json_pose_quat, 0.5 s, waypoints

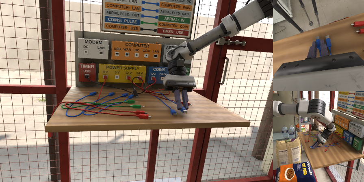R 531 -189 28, -52 46 -72, 65 76 1, 14. Base. Camera 254 361 231, 65 -71 -26, -72 -69 7
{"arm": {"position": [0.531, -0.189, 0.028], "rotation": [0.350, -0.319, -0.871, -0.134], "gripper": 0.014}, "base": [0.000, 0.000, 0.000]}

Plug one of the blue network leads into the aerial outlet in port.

{"arm": {"position": [0.559, -0.239, 0.127], "rotation": [0.165, -0.552, -0.809, -0.116], "gripper": 0.000}}
